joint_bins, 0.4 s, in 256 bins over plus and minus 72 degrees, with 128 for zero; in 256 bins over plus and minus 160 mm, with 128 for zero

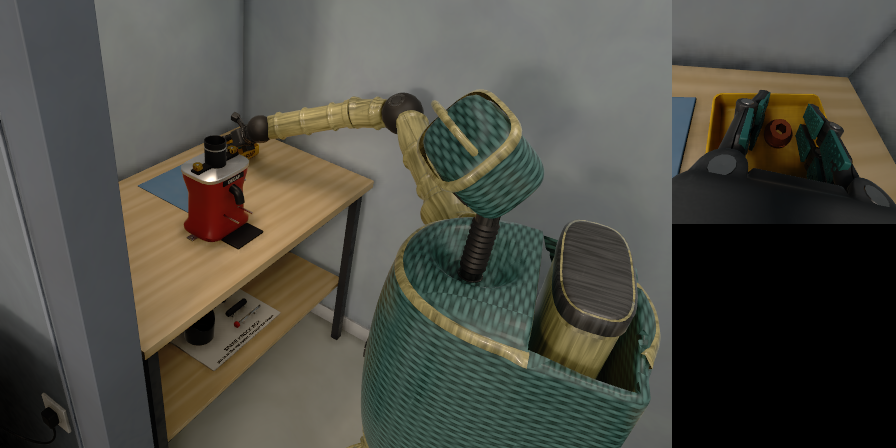R joints 115 59 37 70 56 31 75, 949 -782 39, 68 -43 -59, -54 -84 0, 47. Torso joints 470. Base. Camera 58 810 991, 24 -79 -57, -93 -35 10

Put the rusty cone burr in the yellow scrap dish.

135 129 127 131 136 133 118 107 128 128 128 128
